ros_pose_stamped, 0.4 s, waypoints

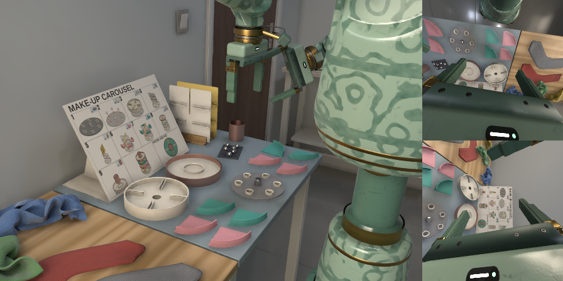R 380 -184 1127, 58 71 -40, 34 24 91, 110. L 348 -14 1139, 0 0 -100, 0 100 0, 110. Base. Camera -160 852 1440, 52 -75 -40, -81 -58 3
right_pose: {position: {x: 0.3797, y: -0.1839, z: 1.1266}, orientation: {x: 0.323, y: 0.771, z: 0.527, w: 0.154}}
right_gripper: {position: 0.1100}
left_pose: {position: {x: 0.3476, y: -0.0141, z: 1.1393}, orientation: {x: 0.000, y: -1.000, z: 0.000, w: 0.001}}
left_gripper: {position: 0.1100}
base: {forward: 0.0000, left: 0.0000, turn_left: 0.000}

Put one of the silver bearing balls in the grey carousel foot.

right_pose: {position: {x: 0.3489, y: -0.2022, z: 1.0819}, orientation: {x: 0.016, y: 0.924, z: 0.351, w: 0.153}}
left_pose: {position: {x: 0.3477, y: -0.0141, z: 1.1394}, orientation: {x: 0.000, y: -1.000, z: 0.000, w: 0.001}}
